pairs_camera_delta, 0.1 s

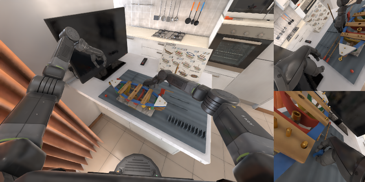R 84 0 758, 0 68 74, -87 -36 33, 10, tips 15 33 124, 23 57 125, 6 58 125, -10 40 62, -21 39 57. L -256 -184 650, 0 68 73, -84 40 -37, 25, tips 15 -27 124, 24 -66 125, 6 -67 125, -10 -41 66, -21 -39 60. Base. Head 3 47. Camera 1485, 0 -68 -73

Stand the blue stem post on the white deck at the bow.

R: position x=+0 y=+0 z=+0 grip=-10 thumb thumb_x=+1 thumb_y=+4 thumb_z=-1 index index_x=+0 index_y=-3 index_z=-1 middle middle_x=+0 middle_y=-2 middle_z=-1 ring ring_x=+0 ring_y=+1 ring_z=-1 little little_x=+0 little_y=+1 little_z=-1 | L: position x=+0 y=+0 z=+0 rotation rx=+0.0 ry=-0.1 rz=+0.1 grip=-1 thumb thumb_x=+0 thumb_y=+0 thumb_z=+0 index index_x=+0 index_y=+0 index_z=+0 middle middle_x=+0 middle_y=+0 middle_z=+0 ring ring_x=+0 ring_y=+0 ring_z=+0 little little_x=+0 little_y=+0 little_z=+0 | base forward=+0 left=+0 turn_left=+0.0 | head pan=-0.1 tilt=-0.1
